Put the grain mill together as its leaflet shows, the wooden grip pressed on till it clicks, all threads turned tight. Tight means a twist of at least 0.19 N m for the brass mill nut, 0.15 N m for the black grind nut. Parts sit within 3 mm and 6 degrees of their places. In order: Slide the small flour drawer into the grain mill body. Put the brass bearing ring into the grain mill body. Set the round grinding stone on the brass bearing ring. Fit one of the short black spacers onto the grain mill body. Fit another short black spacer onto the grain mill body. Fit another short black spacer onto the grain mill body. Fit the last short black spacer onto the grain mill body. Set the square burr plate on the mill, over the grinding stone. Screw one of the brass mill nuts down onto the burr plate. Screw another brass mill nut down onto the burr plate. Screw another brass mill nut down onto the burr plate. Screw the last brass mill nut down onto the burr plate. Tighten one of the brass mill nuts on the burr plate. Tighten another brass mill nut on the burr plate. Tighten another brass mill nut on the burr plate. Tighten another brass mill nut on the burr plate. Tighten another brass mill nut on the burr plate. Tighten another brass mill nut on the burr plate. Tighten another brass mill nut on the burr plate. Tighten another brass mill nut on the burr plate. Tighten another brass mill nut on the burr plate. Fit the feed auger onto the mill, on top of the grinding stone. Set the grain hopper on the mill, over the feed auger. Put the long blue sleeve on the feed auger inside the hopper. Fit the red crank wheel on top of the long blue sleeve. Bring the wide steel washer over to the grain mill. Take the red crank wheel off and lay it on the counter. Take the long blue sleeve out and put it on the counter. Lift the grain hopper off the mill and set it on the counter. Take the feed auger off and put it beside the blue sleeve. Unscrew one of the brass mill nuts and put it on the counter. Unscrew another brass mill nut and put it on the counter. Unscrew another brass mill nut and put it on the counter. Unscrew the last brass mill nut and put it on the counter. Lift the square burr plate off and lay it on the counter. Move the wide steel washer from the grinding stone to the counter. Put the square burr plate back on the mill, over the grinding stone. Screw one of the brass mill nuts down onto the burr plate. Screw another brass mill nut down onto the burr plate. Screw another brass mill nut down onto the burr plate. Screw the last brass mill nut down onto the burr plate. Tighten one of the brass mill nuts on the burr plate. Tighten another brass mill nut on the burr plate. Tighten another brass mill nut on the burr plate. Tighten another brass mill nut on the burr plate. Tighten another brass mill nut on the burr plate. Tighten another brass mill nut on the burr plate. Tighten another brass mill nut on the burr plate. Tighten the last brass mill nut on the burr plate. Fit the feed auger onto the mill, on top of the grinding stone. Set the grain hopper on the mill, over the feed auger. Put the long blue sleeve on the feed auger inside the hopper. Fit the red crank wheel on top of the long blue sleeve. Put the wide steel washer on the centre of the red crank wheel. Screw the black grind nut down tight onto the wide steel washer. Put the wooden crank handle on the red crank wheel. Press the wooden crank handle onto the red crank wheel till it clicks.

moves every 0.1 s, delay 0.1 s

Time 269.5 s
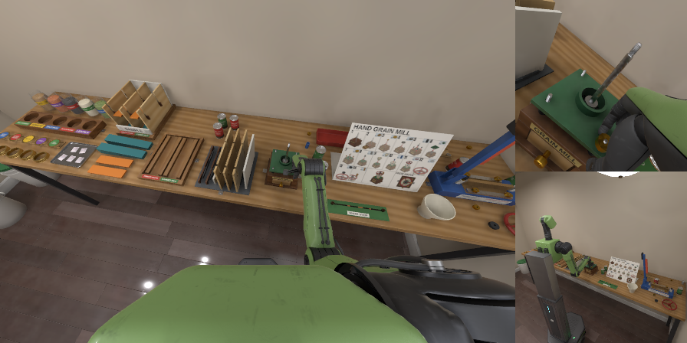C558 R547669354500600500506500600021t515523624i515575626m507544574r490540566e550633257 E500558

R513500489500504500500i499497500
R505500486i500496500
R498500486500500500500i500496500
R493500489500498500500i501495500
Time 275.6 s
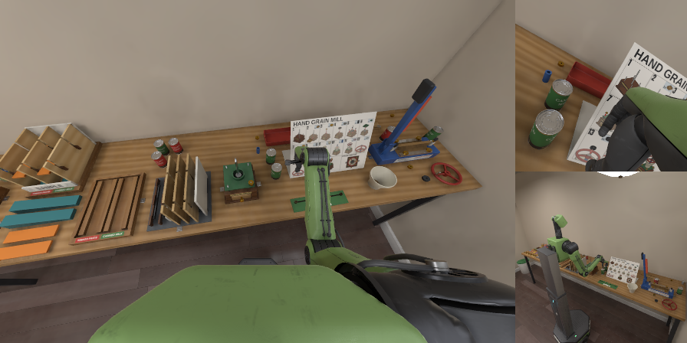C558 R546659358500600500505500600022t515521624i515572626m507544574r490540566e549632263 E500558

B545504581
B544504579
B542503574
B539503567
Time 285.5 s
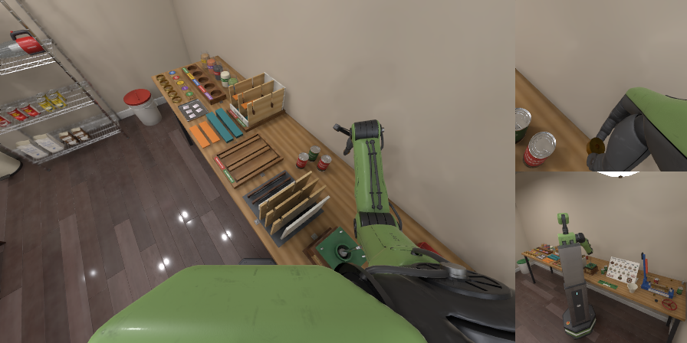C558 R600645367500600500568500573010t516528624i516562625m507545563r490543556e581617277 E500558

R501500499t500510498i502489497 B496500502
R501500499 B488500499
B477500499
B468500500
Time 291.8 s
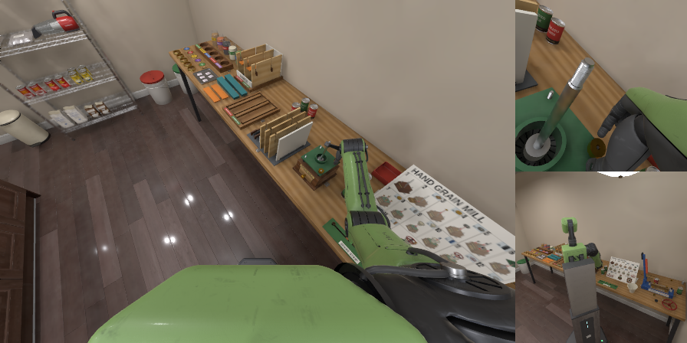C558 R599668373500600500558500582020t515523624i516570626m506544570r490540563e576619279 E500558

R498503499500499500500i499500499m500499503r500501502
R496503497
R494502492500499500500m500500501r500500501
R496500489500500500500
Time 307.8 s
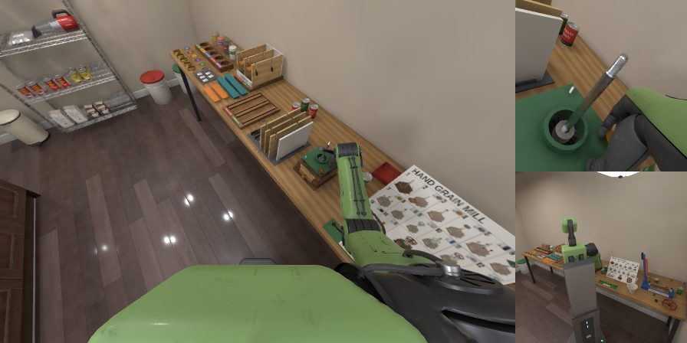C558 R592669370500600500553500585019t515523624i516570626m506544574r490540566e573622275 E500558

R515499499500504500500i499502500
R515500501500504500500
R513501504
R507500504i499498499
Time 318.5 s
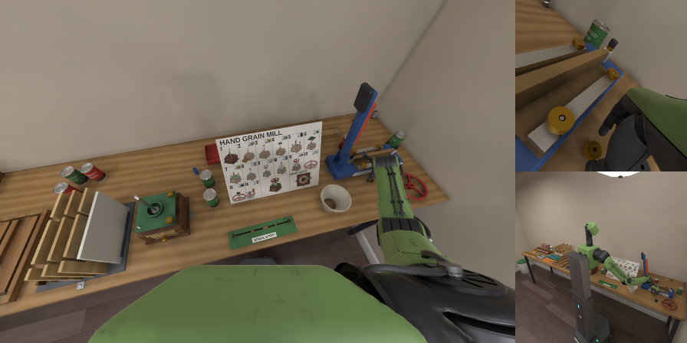C558 R639678352500600499590500544023t515521624i515573625m506544574r490540566e592613272 E500558

R500504500501499500500
hold
hold
Rt500504500i500496500
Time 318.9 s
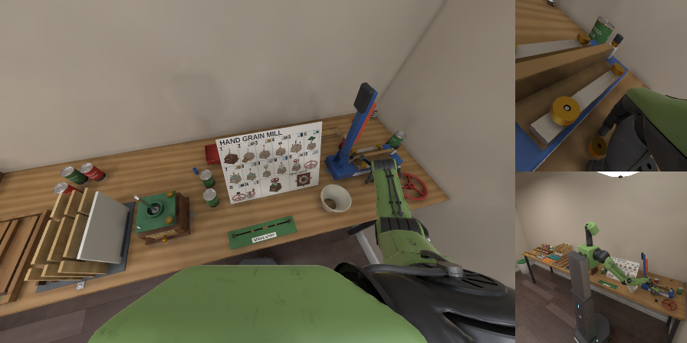C558 R639681352500600500589500545023t515521624i515573625m506544574r490540566e591613273 E500558

Rt500505500
Rt500505500i500495500
Rt500504500i500495500
Rt500504500i500495500
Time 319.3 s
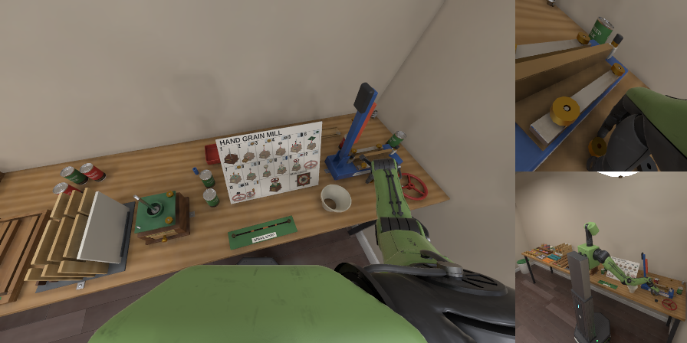C558 R639681352500600500589500545015t515526624i515568625m506544574r490540566e591613273 E500558

Rt500504500i500495500
Rt500504500i500495500
Rt500499500i500499500
Rt500504499i500496499m500500499r500500499
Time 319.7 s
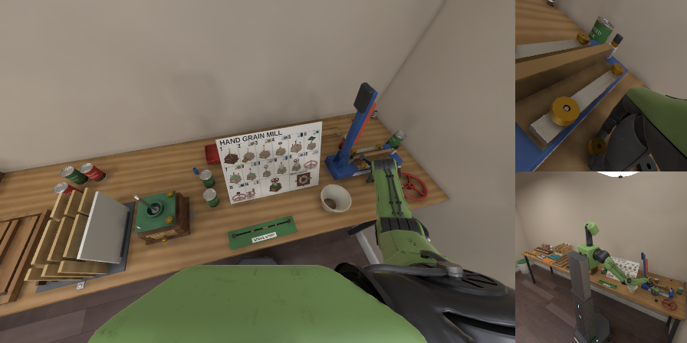C558 R639680352500600500589500545011t515528625i515564626m506544574r490540566e591613273 E500558

Rt501509497i501492497m500500497r500500497
Rt501512497i501489497
Rm500500497r500500497
Ri502489497m500500497r500500497
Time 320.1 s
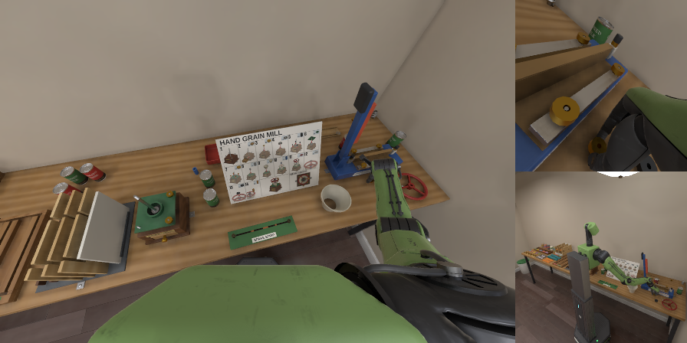C558 R639681352500600500589500545009t515530624i515563625m506544571r490540563e591613273 E500558

Rm500500497r500500497
Rm500500497r500500497
R500498500
R500487500500503500500m500500497r500501497
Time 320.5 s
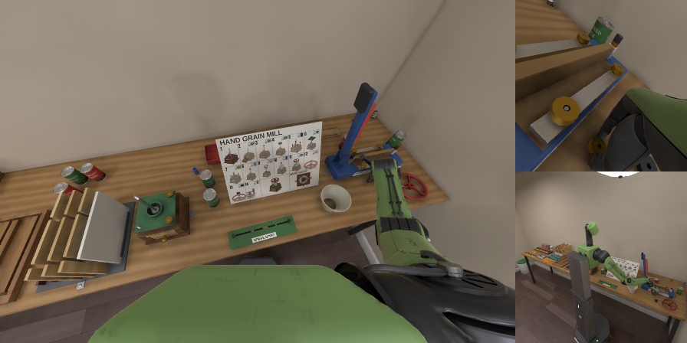C558 R639680352500600500589500545009t515529624i516563625m506544568r490540560e591613273 E500558

R499474499500507500500
R493464494500508499500m500500497
R485462486500506498500m500500497r500501499
R474471477500502497500
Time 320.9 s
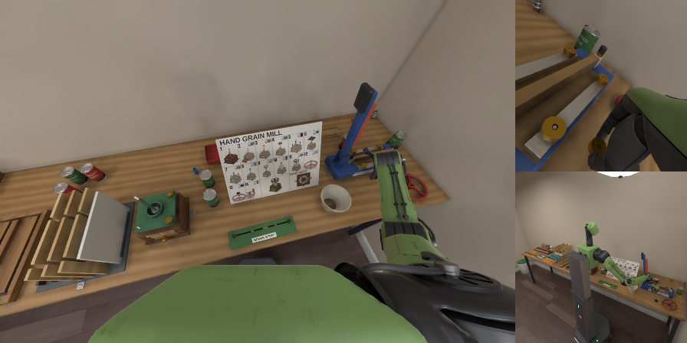C558 R637669350501600500593499537009t515529624i516563625m506544565r490541557e593613270 E500558

R466481470500498497500
R462489466500495498500m500501499r499501499
R461491466499495499500
R462491466499495500500
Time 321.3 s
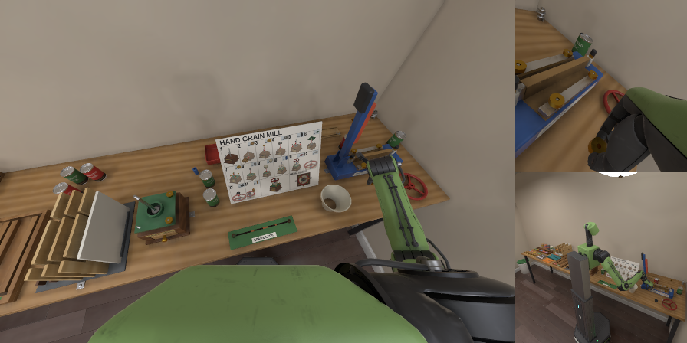C558 R624661337505600501591495540009t515529624i516563625m506545563r490542556e597617254 E500558

R462491467499494500500
R462491466499494501500
R463490465499495501500
R464488464499495502500
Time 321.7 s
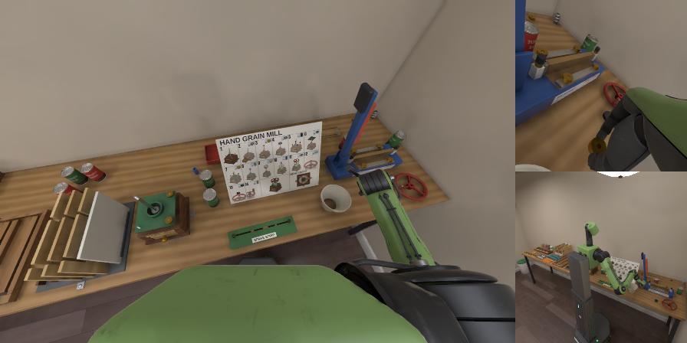C558 R609657323505600501588495547010t515529624i516563625m506545563r489543556e598618239 E500558

R465488464499495502500
R466487464499495502500
R468486464499495503500
R471486466499496503500
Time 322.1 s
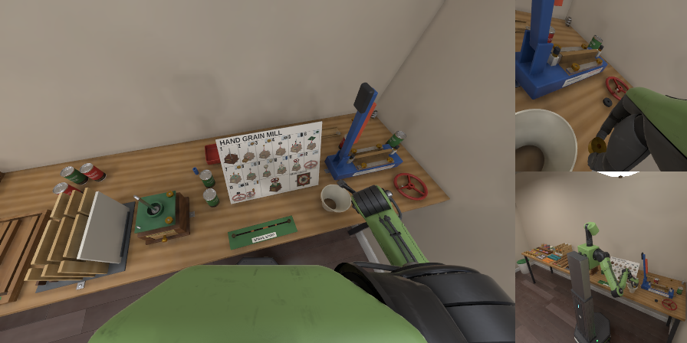C558 R595651308503600501584497554010t515529624i516563625m506545563r489543556e600615227 E500558

R476488471499497503500
R485494483499498502500
hold
hold
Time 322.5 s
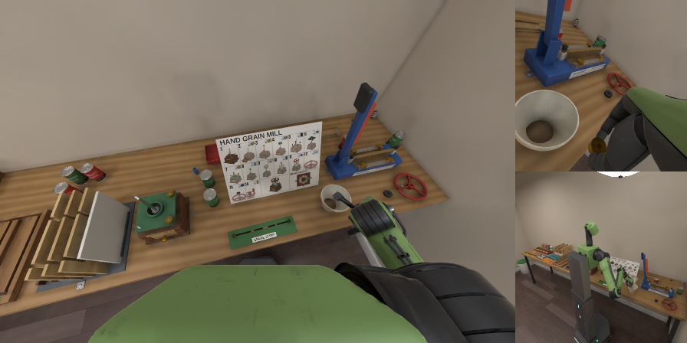C558 R587647298500600500582500557010t515529624i516563625m506545563r489543556e601613219 E500558

hold
hold
hold
B500500503
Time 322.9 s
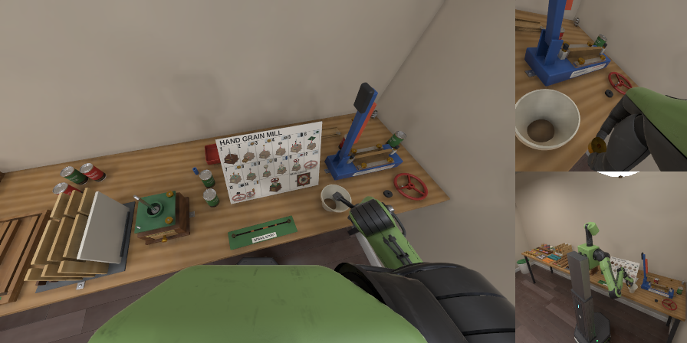C558 R587647298500600500582500557010t515529624i516563625m506545563r489543556e601613218 E500558

B500500512
B500500525
R499499501 B500500539
B500500551
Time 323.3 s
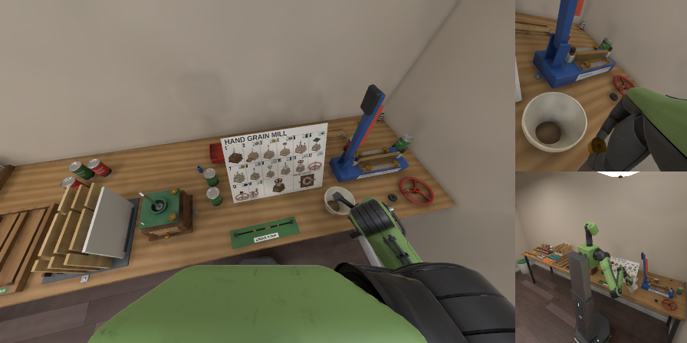C558 R587647298500600500582500557010t515529624i516563625m506545563r489543556e600613217 E500558

B500500562
R499500501 B500500569
B500500575
B500500577
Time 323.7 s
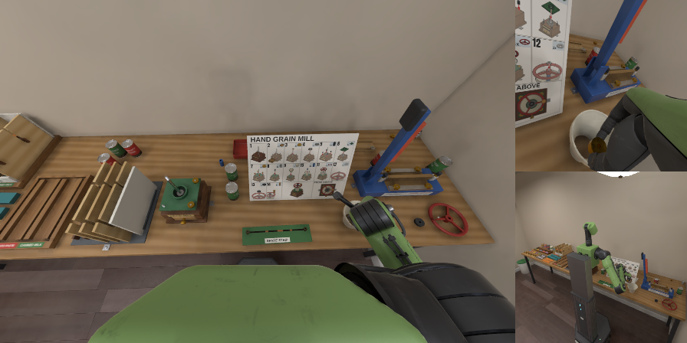C558 R587647298500600500582500557010t515529624i516563625m506545563r489543556e600613216 E500558

B500500578
B500500577
B500500573
B500500566
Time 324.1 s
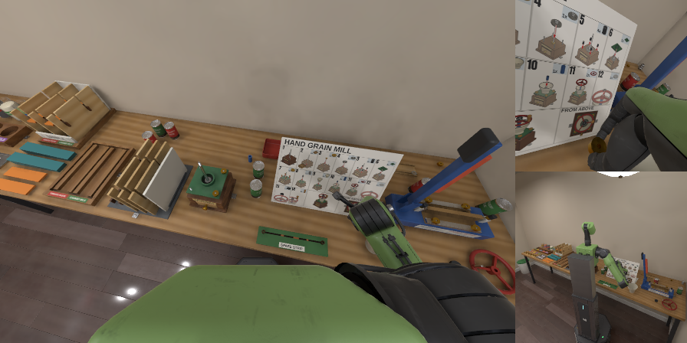C558 R587647298500600500582500557010t515529624i516563625m506545563r489543556e600614216 E500558

B500500557
B500500547
B500500534
R500500499 B500500521
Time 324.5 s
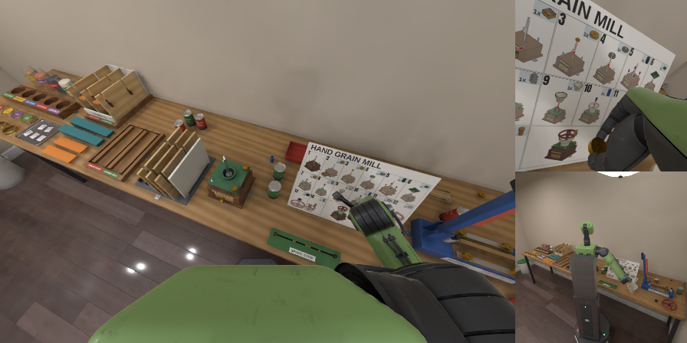C558 R587647298500600499582500557010t515529624i516563625m506545563r489543556e600614218 E500558

B500500509
R501500499 B499500506
B497500511
B494500522
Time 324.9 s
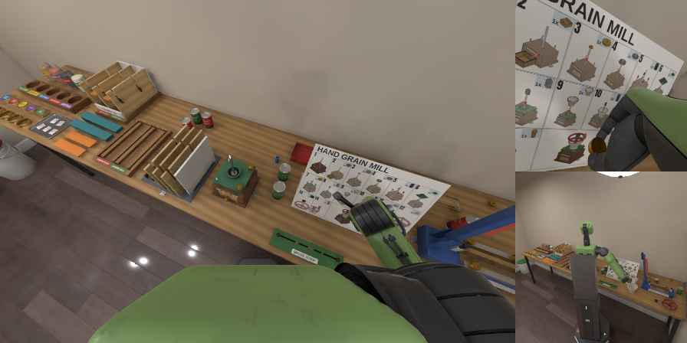C558 R587647298500600500582500557010t515529624i516563625m506545563r489543556e600613218 E500558

R499499500 B491500531
B488499540
B486499547
B484499554
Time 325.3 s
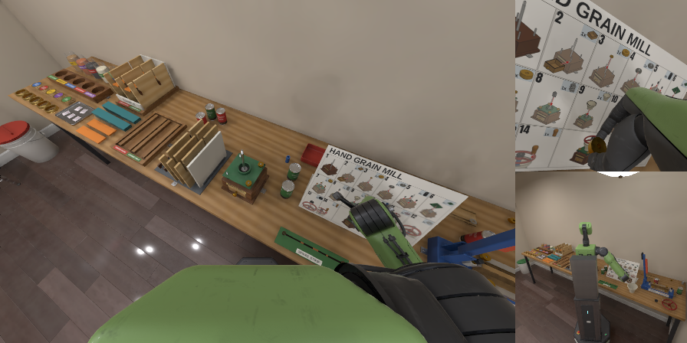C558 R587647298500600500582500557010t515529624i516563625m506545563r489543556e600613217 E500558

R499500500 B482499560
B480499567
B479499572
B478498576
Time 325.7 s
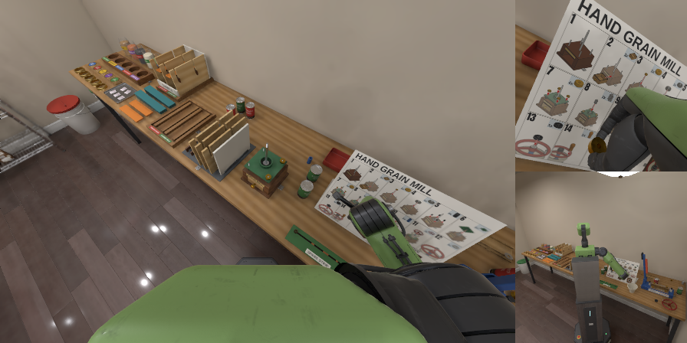C558 R587647298500600500582500557010t515529624i516563625m506545563r489543556e600614219 E500558

B477498580
B476498582
B475498583
B475498584
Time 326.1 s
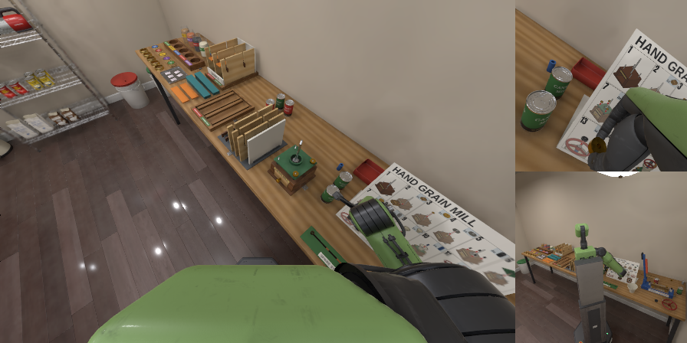C558 R587647298500600500582500557010t515529624i516563625m506545563r489543556e600614219 E500558

B475498584
B476498583
R500500501 B476498581
B477498578
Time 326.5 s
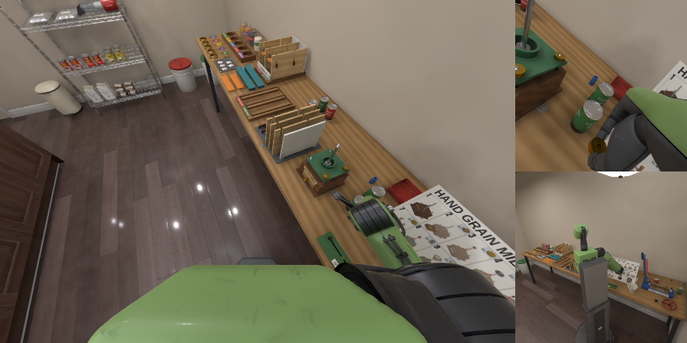C558 R587647298500600500582500557010t515529624i516563625m506545563r489543556e600614217 E500558

B478498573
B480498569
B482498563
B484499557
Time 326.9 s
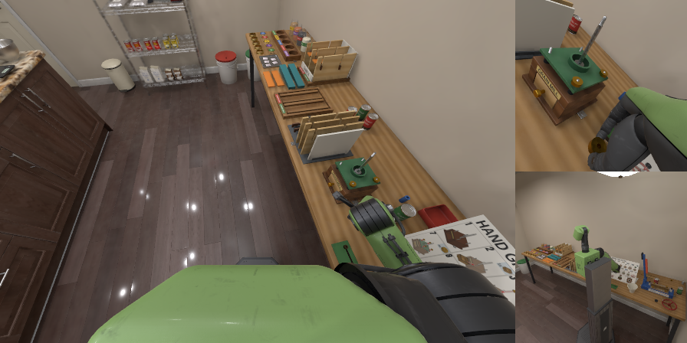C558 R587647298500600500582500557010t515529624i516563625m506545563r489543556e600614218 E500558

R500500500 B485499549
B487499543
B490499535
B493499526
